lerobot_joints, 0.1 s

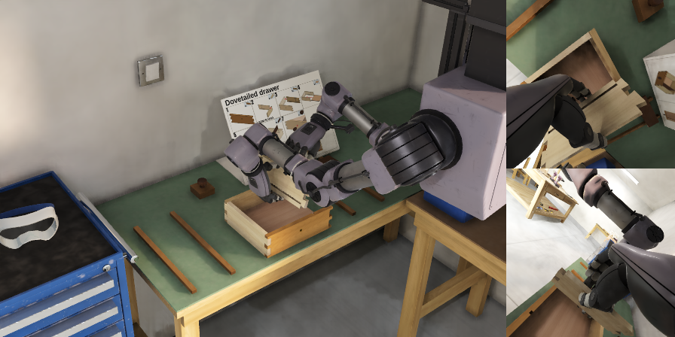R joints 33 -10 77 49 -103 -78, 543 -19 226, 2 32 -95, -13 94 32, 34, tips 15 22 124, 23 71 126, 5 71 125, -13 72 122, -33 73 110. L joints 42 -12 49 25 -86 96, 616 5 167, -2 -95 -32, -2 -32 95, 74, tips 15 -3 125, 25 -91 126, 5 -92 125, -15 -92 121, -36 -86 110. Torso joints 575. Base. Camera -543 1155 1281, 62 -56 -55, -67 -74 1
{"right_j1.pos": 32.8, "right_j2.pos": -10.2, "right_j3.pos": 77.4, "right_j4.pos": 48.6, "right_j5.pos": -103.0, "right_j6.pos": -78.2, "right_grip.pos": 35, "right_thumb_x.pos": 15.3, "right_thumb_y.pos": 22.4, "right_thumb_z.pos": 124.4, "right_index_x.pos": 22.6, "right_index_y.pos": 70.9, "right_index_z.pos": 125.6, "right_middle_x.pos": 5.0, "right_middle_y.pos": 71.4, "right_middle_z.pos": 125.2, "right_ring_x.pos": -13.0, "right_ring_y.pos": 71.8, "right_ring_z.pos": 122.0, "right_little_x.pos": -33.4, "right_little_y.pos": 72.5, "right_little_z.pos": 109.5, "left_j1.pos": 42.0, "left_j2.pos": -11.9, "left_j3.pos": 48.5, "left_j4.pos": 25.5, "left_j5.pos": -86.4, "left_j6.pos": 95.5, "left_grip.pos": 77, "left_thumb_x.pos": 14.7, "left_thumb_y.pos": -3.0, "left_thumb_z.pos": 124.9, "left_index_x.pos": 24.6, "left_index_y.pos": -91.4, "left_index_z.pos": 125.6, "left_middle_x.pos": 5.0, "left_middle_y.pos": -91.7, "left_middle_z.pos": 125.2, "left_ring_x.pos": -14.8, "left_ring_y.pos": -91.8, "left_ring_z.pos": 121.4, "left_little_x.pos": -36.3, "left_little_y.pos": -86.3, "left_little_z.pos": 109.5, "t1.pos": 574.6, "forward.pos": 0.0, "left.pos": 0.0, "turn_left.pos": 0.0}

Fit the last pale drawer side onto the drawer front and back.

{"right_j1.pos": 32.6, "right_j2.pos": -10.4, "right_j3.pos": 76.5, "right_j4.pos": 48.2, "right_j5.pos": -102.2, "right_j6.pos": -79.0, "right_grip.pos": 35, "right_thumb_x.pos": 15.2, "right_thumb_y.pos": 22.7, "right_thumb_z.pos": 124.4, "right_index_x.pos": 22.8, "right_index_y.pos": 71.2, "right_index_z.pos": 125.6, "right_middle_x.pos": 5.0, "right_middle_y.pos": 71.9, "right_middle_z.pos": 125.2, "right_ring_x.pos": -13.2, "right_ring_y.pos": 71.7, "right_ring_z.pos": 122.0, "right_little_x.pos": -33.6, "right_little_y.pos": 72.3, "right_little_z.pos": 109.5, "left_j1.pos": 42.0, "left_j2.pos": -11.8, "left_j3.pos": 48.6, "left_j4.pos": 25.5, "left_j5.pos": -86.5, "left_j6.pos": 95.4, "left_grip.pos": 61, "left_thumb_x.pos": 17.9, "left_thumb_y.pos": -47.0, "left_thumb_z.pos": 118.0, "left_index_x.pos": 22.6, "left_index_y.pos": -66.7, "left_index_z.pos": 123.6, "left_middle_x.pos": 5.0, "left_middle_y.pos": -76.1, "left_middle_z.pos": 123.1, "left_ring_x.pos": -14.9, "left_ring_y.pos": -85.5, "left_ring_z.pos": 121.7, "left_little_x.pos": -36.5, "left_little_y.pos": -86.1, "left_little_z.pos": 109.6, "t1.pos": 574.6, "forward.pos": 0.0, "left.pos": 0.0, "turn_left.pos": 0.0}
